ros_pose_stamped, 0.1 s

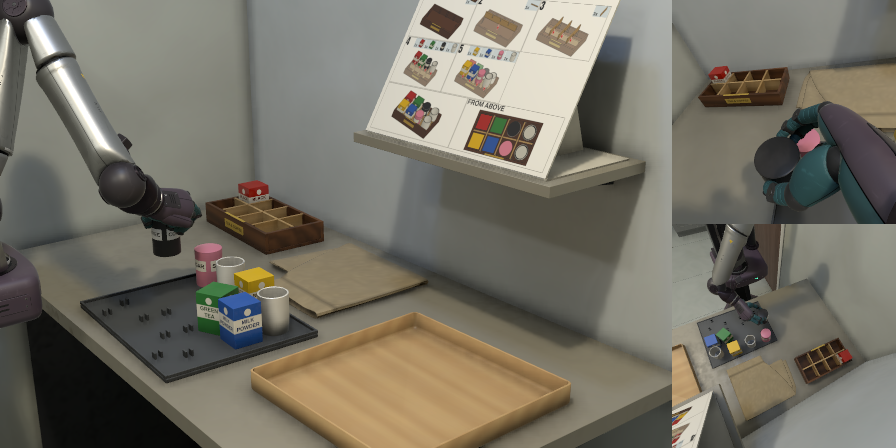R 419 -5 151, 13 73 -67, 98 -17 0, 49, tips 15 15 124, 24 79 125, 6 80 125, -9 41 57, -21 40 52. Base. Camera -342 -1607 717, 56 77 -32, 81 -59 -2
pose: {position: {x: 0.4191, y: -0.0047, z: 0.1511}, orientation: {x: -0.701, y: -0.587, z: -0.309, w: 0.261}}
gripper: {position: 0.0491}
thumb: {thumb_x: 0.0147, thumb_y: 0.0152, thumb_z: 0.1244}
index: {index_x: 0.0237, index_y: 0.0791, index_z: 0.1254}
middle: {middle_x: 0.0061, middle_y: 0.0796, middle_z: 0.1252}
ring: {ring_x: -0.0095, ring_y: 0.0407, ring_z: 0.0575}
little: {little_x: -0.0211, little_y: 0.0401, little_z: 0.0524}
base: {forward: 0.0000, left: 0.0000, turn_left: 0.000}

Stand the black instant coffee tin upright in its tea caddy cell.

pose: {position: {x: 0.4796, y: 0.0219, z: 0.1758}, orientation: {x: -0.701, y: -0.587, z: -0.311, w: 0.260}}
gripper: {position: 0.0345}
thumb: {thumb_x: 0.0159, thumb_y: 0.0246, thumb_z: 0.1235}
index: {index_x: 0.0236, index_y: 0.0742, index_z: 0.1250}
middle: {middle_x: 0.0061, middle_y: 0.0740, middle_z: 0.1242}
ring: {ring_x: -0.0100, ring_y: 0.0413, ring_z: 0.0569}
little: {little_x: -0.0210, little_y: 0.0406, little_z: 0.0518}
base: {forward: -0.0001, left: -0.0003, turn_left: 0.000}
